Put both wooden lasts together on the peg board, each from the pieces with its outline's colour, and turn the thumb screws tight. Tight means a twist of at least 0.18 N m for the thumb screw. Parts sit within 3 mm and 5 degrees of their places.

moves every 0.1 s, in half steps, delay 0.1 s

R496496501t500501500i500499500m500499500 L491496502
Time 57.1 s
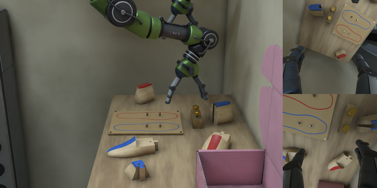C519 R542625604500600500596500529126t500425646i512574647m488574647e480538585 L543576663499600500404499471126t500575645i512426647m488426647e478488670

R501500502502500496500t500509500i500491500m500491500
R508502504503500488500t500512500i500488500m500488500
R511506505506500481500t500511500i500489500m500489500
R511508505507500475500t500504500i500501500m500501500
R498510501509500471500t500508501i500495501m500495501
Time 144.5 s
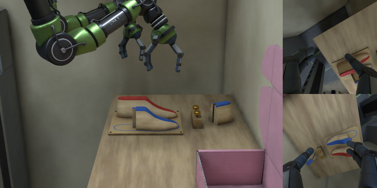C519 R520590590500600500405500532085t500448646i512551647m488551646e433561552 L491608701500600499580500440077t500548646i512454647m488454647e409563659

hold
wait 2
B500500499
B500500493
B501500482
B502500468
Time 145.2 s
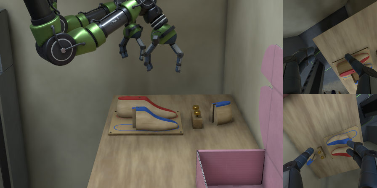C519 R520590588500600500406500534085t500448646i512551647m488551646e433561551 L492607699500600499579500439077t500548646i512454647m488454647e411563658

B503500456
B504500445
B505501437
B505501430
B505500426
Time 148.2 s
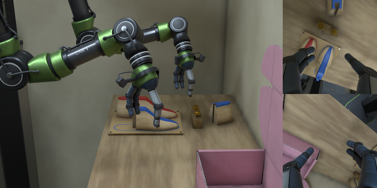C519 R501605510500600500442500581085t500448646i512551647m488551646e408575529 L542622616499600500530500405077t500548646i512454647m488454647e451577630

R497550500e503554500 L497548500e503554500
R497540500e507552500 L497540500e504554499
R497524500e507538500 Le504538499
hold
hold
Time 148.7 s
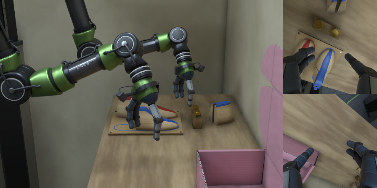C519 R501613510500600500442500581085t500448646i512551647m488551646e408584529 L542630616499600500530500405077t500548646i512454647m488454647e451586630

R497500500 L497500500
hold
hold
L506498501t500502500i500498500m500498500
L518494504
L541490512500496500500
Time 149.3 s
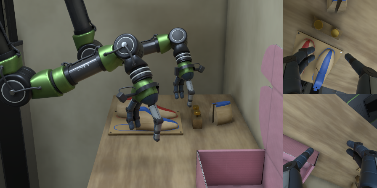C519 R501614510500600500442500581085t500448646i512551647m488551646e408585529 L542631616499600500530500405079t500549646i512453647m488453647e452586630

L567488520500494500500
L596490526500492500500
L617494531502492499500
L628498533500490497500
L626500534500490497500
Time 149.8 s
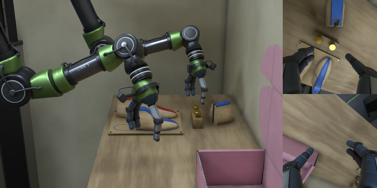C519 R501614510500600500442500581085t500448646i512551647m488551646e408585529 L559629621499600500535500406080t500550646i512452647m488452647e470580632

L611502530500490497500
L591506525
L560506518500496497500
L534506510
hold
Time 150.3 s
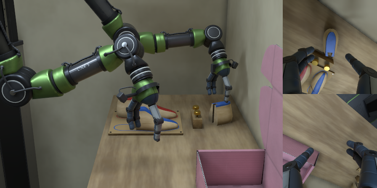C519 R501614510500600500442500581085t500448646i512551647m488551646e408585529 L579631626499600500539500408080t500550646i512452647m488452647e486571634

L504500502500498500500
L500498500
hold
hold
hold
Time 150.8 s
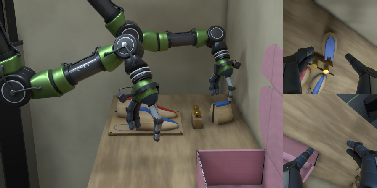C519 R501614510500600500442500581085t500448646i512551647m488551646e408585529 L581631627499600500540500408080t500550646i512452647m488452647e488569635

hold
hold
L496496498
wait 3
L496506498
L496516498502502499500
L497538500502504499500
L499560498500506497500
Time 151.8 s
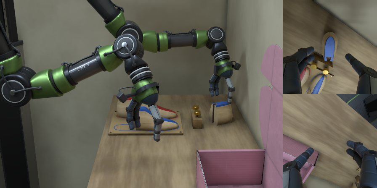C519 R501614510500600500442500581085t500448646i512551647m488551646e408585529 L581633627500600500540500408080t500550646i512452647m488452647e488569635

L499578498499506498500
L496588498
L496582501
L497568500
L496548501
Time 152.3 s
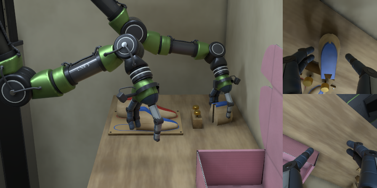C519 R501614510500600500442500581085t500448646i512551647m488551646e408585529 L581649627500600499537500407080t500550646i512452647m488452647e492566635

L497528500
hold
hold
L494500499
hold
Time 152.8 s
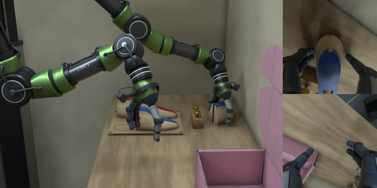C519 R501614510500600500442500581085t500448646i512551647m488551646e408585529 L581654627500600500537499407080t500550646i512452647m488452647e496562636

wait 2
L497496500500498500500t500497500i500504500m500504500
L497496502500494500500t500496500i500505500m500505500
Lt500496500i500505500m500505500
L497498502502494499500t500496500i500505500m500505500
Lt500495500i500505500m500505500
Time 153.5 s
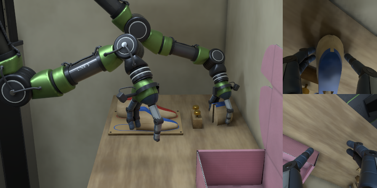C519 R501614510500600500442500581085t500448646i512551647m488551646e408585529 L581655627500600499539499408073t500546646i512456647m488456647e495563636

Li500505500m500505500
L499496498500500500500t500495500i500505500m500505500
Lt500495500i500505500m500505500
Lt500495500i500505500m500505500
L497496500t500495500i500505500m500500499
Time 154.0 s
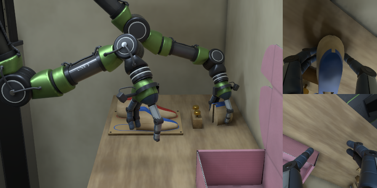C519 R501614510500600500442500581085t500448646i512551647m488551646e408585529 L581655627500600500540500408060t500540646i512463647m488462647e495563635

Lt500495499i500503499m500503499
Lt500485497i500510498m500511498
Lt500476493i500518496m500520496
Lt500474493i500521496m500522496
Lt500474492i500522495m500523495
Lt500475493i500523495
